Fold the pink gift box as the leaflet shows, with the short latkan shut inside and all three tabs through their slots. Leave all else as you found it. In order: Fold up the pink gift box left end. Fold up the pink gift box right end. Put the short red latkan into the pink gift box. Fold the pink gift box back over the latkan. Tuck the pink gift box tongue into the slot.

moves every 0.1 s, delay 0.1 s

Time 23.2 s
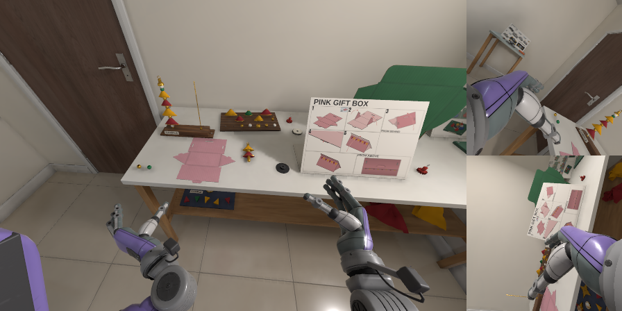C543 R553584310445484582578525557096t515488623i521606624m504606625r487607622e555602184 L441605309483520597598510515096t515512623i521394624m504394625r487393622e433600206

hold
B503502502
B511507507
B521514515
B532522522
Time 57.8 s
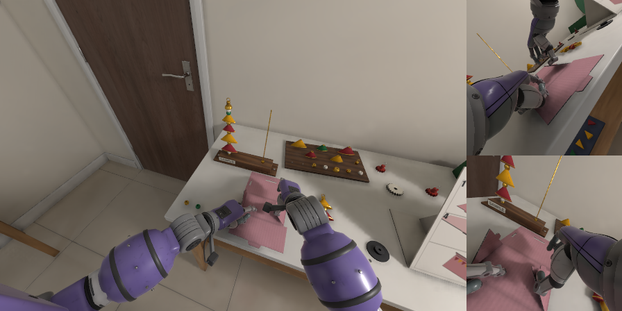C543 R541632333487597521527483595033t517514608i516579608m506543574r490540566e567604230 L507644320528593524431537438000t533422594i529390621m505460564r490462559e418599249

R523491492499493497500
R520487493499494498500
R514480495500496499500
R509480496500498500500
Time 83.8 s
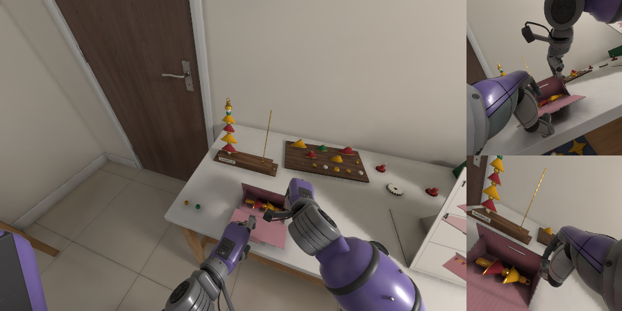C543 R544619327498594533535470589000t517537606i519550608m507545563r490543556e585596232 L514626299545576546472562426025t516481606i516426607m506456574r490460566e431600209

R501499503497500501500 L503504499i499498501m500500501r500500501e503501500
R500499501499500501500 L502502500i500499500
R500500500
hold
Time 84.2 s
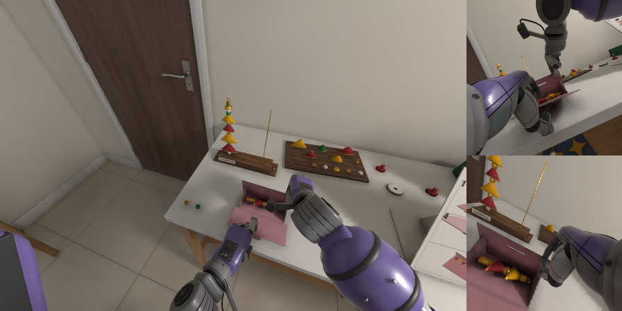C543 R545619328496596528536475590000t517537606i519550608m507545563r490543556e585595235 L516627299545576547473562426023t516480606i516427607m506456575r490460566e433600208

hold
hold
hold
Rt502514492i503486490 L500499505497501501500t501495500i501504500
Rt502516490i503485488 L500500508494502502500
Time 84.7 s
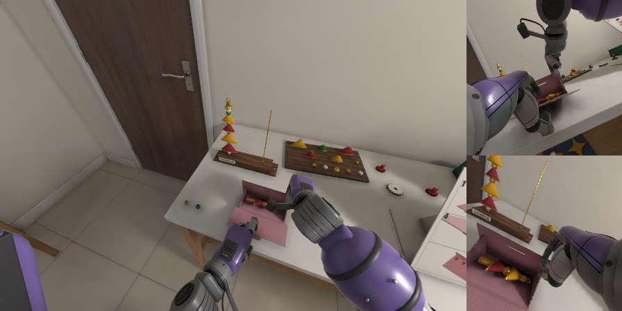C543 R545619328496596528536475590000t517537606i519550608m507545563r490543556e585595235 L516627299545576547473562426024t516480606i517426607m506456575r490460567e433601208

Rt502517490i504484488 L501503510i501505500
Rr500501500 L502505509t500498500i500505500
Ri504484487 L503505507499500500500i500505500
L502505505t500499500i500505500
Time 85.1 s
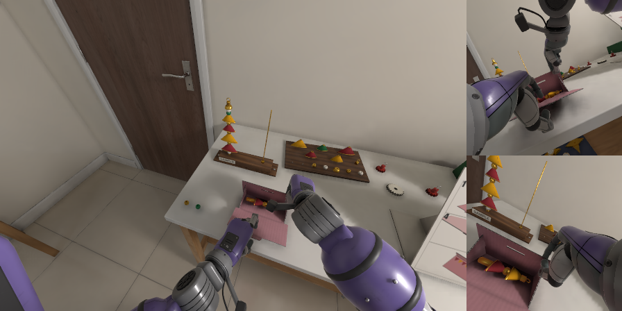C544 R545619328496596528536475590000t517538606i519550608m507545563r490543556e585595235 L516629303544579542470557423016t517475606i518432607m506456575r490460567e429602217

L500504502t500497500i500505501
L499502499t501496500i501505501
L499500498t501496500i501505500
L499498499t501496500i501506500
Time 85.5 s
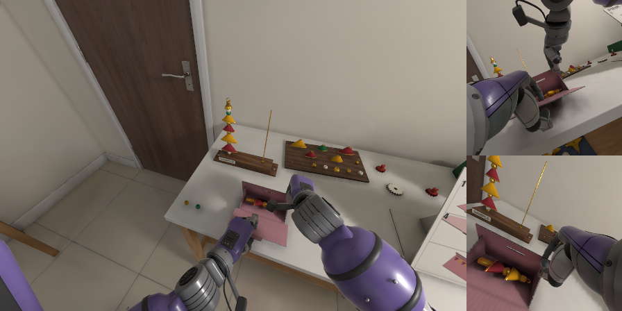C543 R545619328496596528536475590000t517538606i519550608m507545563r490544556e585595235 L517630304544580541470556423010t517472607i518438608m506457575r490460567e429603218

L499497500t500497500i500506500
L499496499t500497500i501505500
L500496499t500497500i501506500
L500496499t500496499i501505499
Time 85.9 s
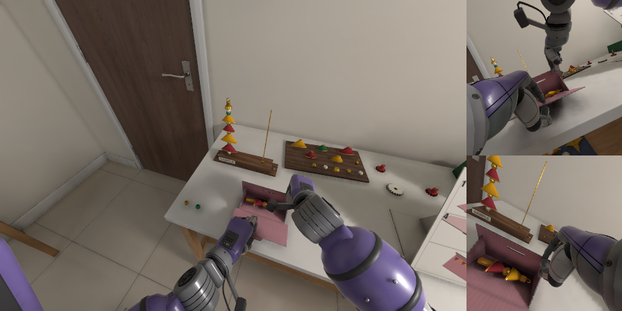C543 R545619328496596528536475590000t517538606i519550608m507545563r490544556e585595235 L516629303544580541470556423003t518468607i519444608m506457575r490460567e429602218

Lt500498498i500503498r500500499
L500499500499500500500t501492495i501508494m500500497r500500497
L500499501493500503500t502486491i503513490
L500499501486500506500t502484491i503514490m500500497r500500497
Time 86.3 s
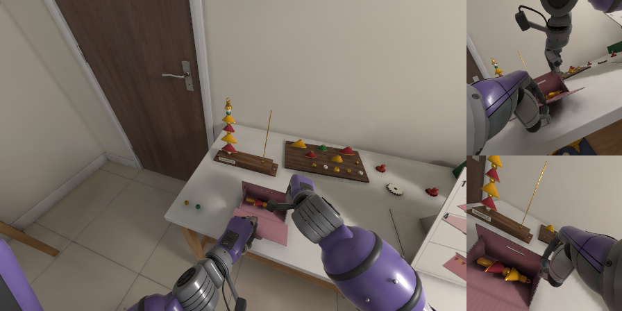C543 R545618328496596528536475590000t517538606i519550608m507545563r490544556e585595235 L516628303544580541470556423000t518466606i519447607m506457574r490460565e428602218

L499500502482500507500t502483491i503513492m500500497r500500497
L500500501481500507500i502511495m500500497e498503539
Re503498502 L501500501481501508500t502484491m500500497r500500497
L501500501481501508500m500500497r500499497
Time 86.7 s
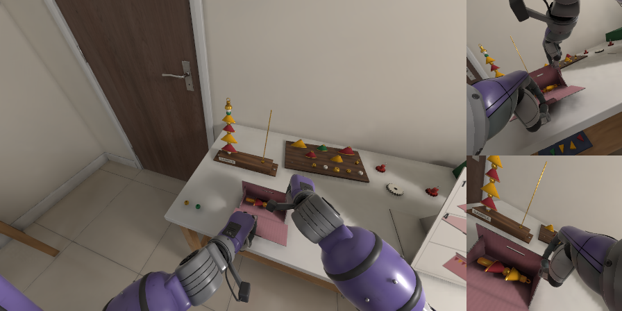C543 R545618328496596528536475590000t517538606i519550608m507545563r490544556e585595235 L516628303537590522467535412000t518464606i520451605m506456570r490460562e426603232

L501500502481500508500i502511493m500500497
L500500501483500506500t502484489m500500497r500499497
R499501498502500499500 L500500500494501500500
R498502495506500497500 L500501500505501494500m500500497r500499498
